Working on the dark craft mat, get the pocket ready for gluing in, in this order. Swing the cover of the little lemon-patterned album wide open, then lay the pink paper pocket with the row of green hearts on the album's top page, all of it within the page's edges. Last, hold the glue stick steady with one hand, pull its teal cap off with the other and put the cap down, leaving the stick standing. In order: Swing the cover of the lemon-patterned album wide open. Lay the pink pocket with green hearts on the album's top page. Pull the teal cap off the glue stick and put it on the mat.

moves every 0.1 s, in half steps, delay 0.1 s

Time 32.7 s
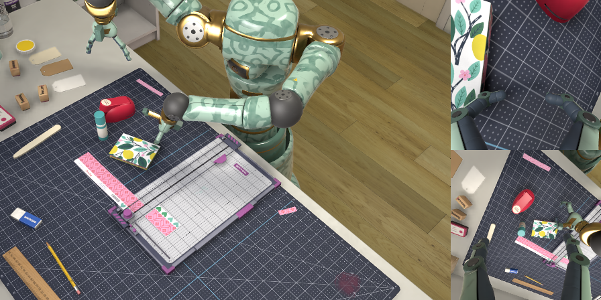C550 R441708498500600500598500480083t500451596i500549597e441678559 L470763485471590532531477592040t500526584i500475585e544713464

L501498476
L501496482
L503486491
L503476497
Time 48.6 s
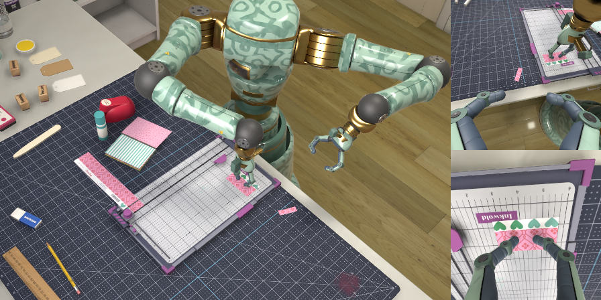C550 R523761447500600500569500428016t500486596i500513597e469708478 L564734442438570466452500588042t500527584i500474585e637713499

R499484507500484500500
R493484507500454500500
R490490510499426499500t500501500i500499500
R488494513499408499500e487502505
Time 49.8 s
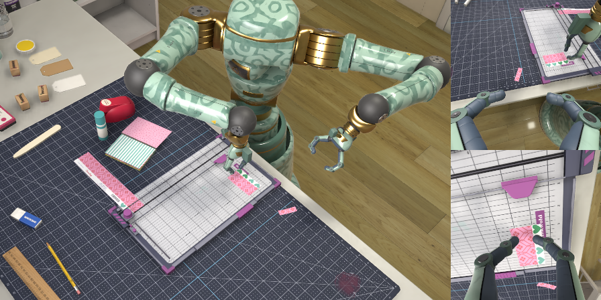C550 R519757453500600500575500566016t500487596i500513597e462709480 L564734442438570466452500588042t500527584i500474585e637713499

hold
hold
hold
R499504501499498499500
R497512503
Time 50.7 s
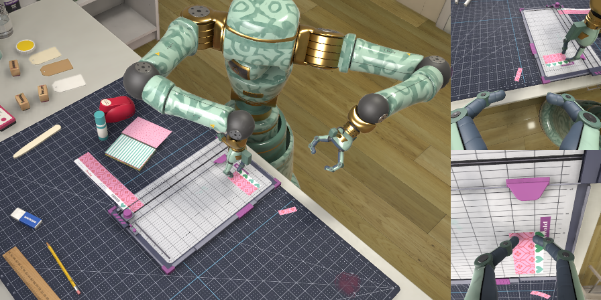C550 R519761452500600500571500571015t500487596i500513597e462712480 L564734442438570466452500588042t500527584i500474585e637713499

hold
R504500496
R513500490i500501500
R522500480500502500500
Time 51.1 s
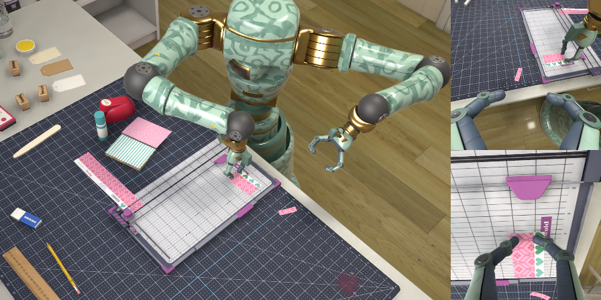C550 R519761452500600500571500571015t500487596i500513597e462712480 L564734442438570466452500588042t500527584i500474585e637713499

R532500470
R536500465500502500500
R536500465500502500500t500499500e553500482
R533500468
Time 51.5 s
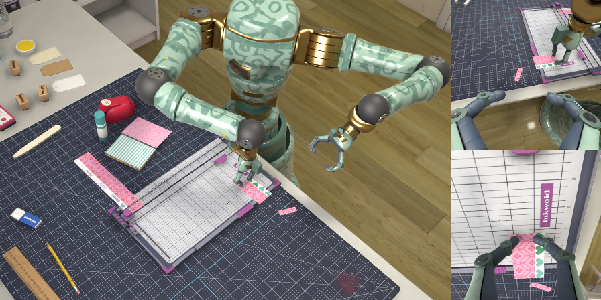C550 R527761444500600500572500570015t500487596i500513597e473712476 L564734442438570466452500588042t500527584i500474585e637713499

R529500473499502499500
R519500480t500499501
R512498487
R507490493
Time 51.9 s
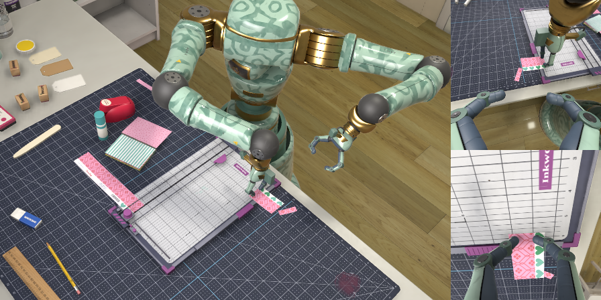C550 R532761439500600500572500569016t500487596i500513596e479713474 L564734442438570466452500588042t500527584i500474585e637713499

R506482497t500493500i500506500
R511480488t500482500i500518500
R521484478t500480500i500520500
R522490480
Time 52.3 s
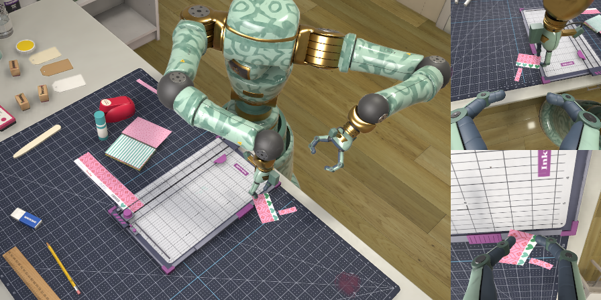C550 R535758436501600500572500569037t500475597i500523597e485712473 L564734442438571466452500588042t500527584i500474585e637713499

R517494486t500494499
R507496493
hold
hold
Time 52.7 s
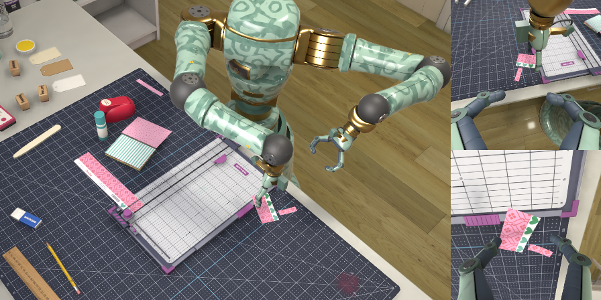C550 R538757432501600500572500569057t500466596i500534597e489712473 L564734442438570466452500588042t500527584i500474585e637713499

hold
R499502499497514506500t500505500i500495500
R497504494496528510500t500511500i500486500
R494506492493540513500t500505500i500494500
R494508492492548514500t500498500i500502500
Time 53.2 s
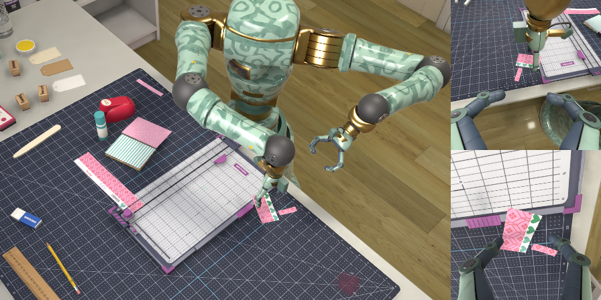C550 R538758431495600498581505558044t500472596i500527597e492712473 L564734442438570466452500588042t500527584i500474585e637713499

R494510492492540511500e524498501
R496514493495528509500
R496516499496514504500
R496516502499504501500
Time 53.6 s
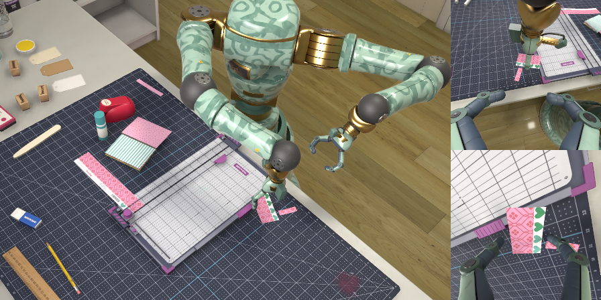C550 R537761429486599495593515534052t500468596i500531597e495712473 L564734442438570466452500588042t500527584i500474585e637713499

hold
hold
R499500504
hold
Rt500505500i500495500
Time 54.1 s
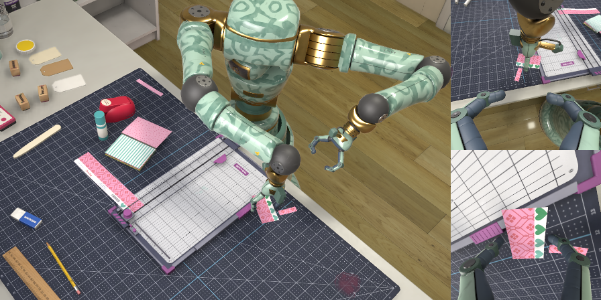C550 R537762429486599495593515533052t500468596i500531597e495713473 L564734442438570466452500588042t500527584i500474585e637713499

hold
hold
Rt500503500i500495500
Rt500501500i500497500
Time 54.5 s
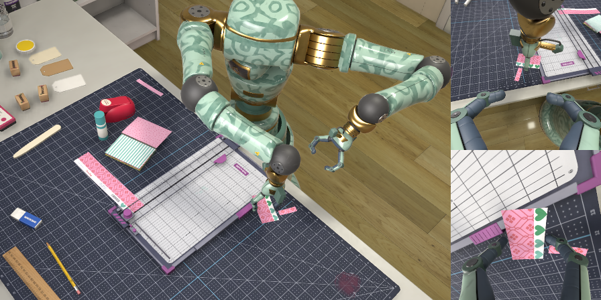C550 R537762429486599495593515534044t500473596i500528597e495713473 L564734442438570466452500588042t500527584i500474585e637713499

Rt500501500
Rt500502500i500498500
hold
Ri500498500
Rt500502500i500498500
Ri500498500
hold
Rt500501500i500498500
R499496501t500501500
R499490501
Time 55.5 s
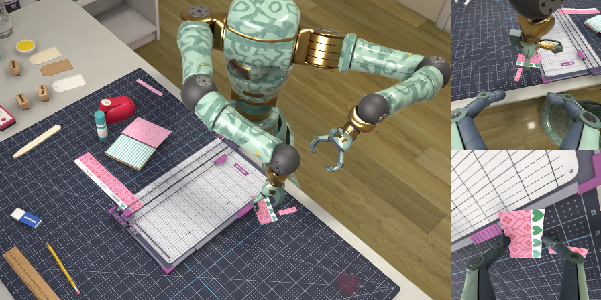C550 R537762429486599495593515534035t500477596i500523597e495713473 L564734442438570466452500588042t500527584i500474585e637713499

R497482503t500501500
R497472503t500498500i500502500
R499466504
R499474504
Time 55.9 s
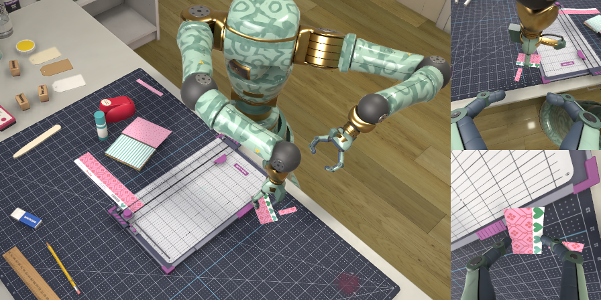C550 R536758429486599495593515534035t500477596i500523597e495710473 L564734442438570466452500588042t500527584i500474585e637713499

hold
hold
R497502503500498497500t500498500i500502500
R497504503501494496500t500492500i500508500
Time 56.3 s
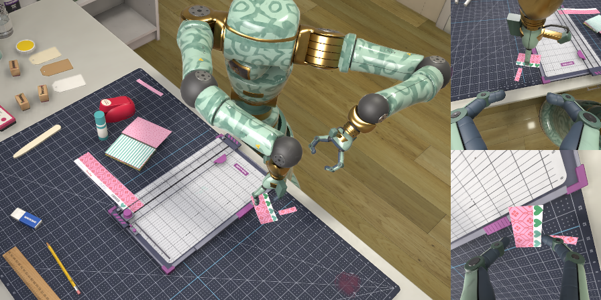C550 R536756429486599495593515534037t500476596i500524597e494710473 L564734442438570466452500588042t500527584i500474585e637713499

R496508504503492494500
R496510504503490494500
R496510504501490493500
R496510504501490493500
